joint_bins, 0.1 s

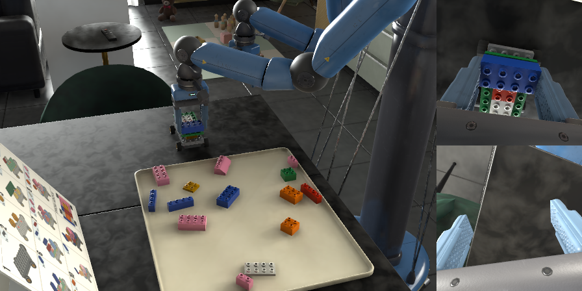R joints 29 -19 130 0 -111 -59, 283 -328 839, 1 -1 -100, -50 87 -1, 94. L joints -35 29 71 0 -99 -54, 510 -88 829, 0 0 -100, 100 1 0, 62. Torso joints 673. Base. Camera 747 1131 1542, -21 -82 -53, -97 26 -1

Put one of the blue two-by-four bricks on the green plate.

128 128 128 128 128 128 255 128 128 127 128 130 128 142 128 128 128 128
